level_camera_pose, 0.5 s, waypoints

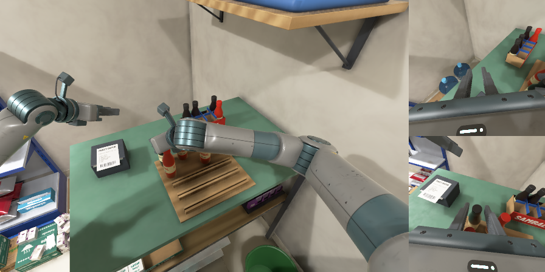R -159 461 495, -48 62 61, 79 0 62, 44. L -340 395 574, 22 57 79, 96 -1 -27, 27. Base. Head -5 42. Camera 1461, 0 67 74, 100 0 0
R460615374452562561579500562044 L415599393522557579596499473027 B500500500 E500500

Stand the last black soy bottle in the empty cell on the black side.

R459618376452562561578500562000
